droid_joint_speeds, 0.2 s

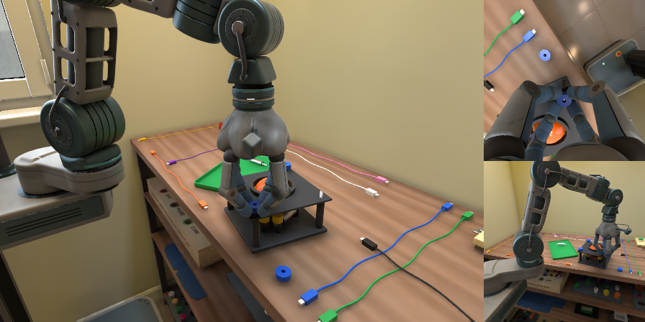R joints 61 -3 12 105 0 64 -156, 335 -449 98, 0 0 -100, -15 99 0, 19, tips 0 -19 157, 19 0 157, 0 19 157, -19 0 157. Torso joints 573. Base. Camera 95 -787 345, 50 78 -38, 83 -55 -3

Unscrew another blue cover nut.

[-0.20, 0.30, 0.00, 0.00, -0.01, 0.00, 1.33, 0.86, 0.000, -0.027, 0.006, 0.040, 0.000, 0.011, 0.000, 0.041, 0.011, -0.042, 0.000, 0.011, 0.000, 0.000, 0.000, 0.00]
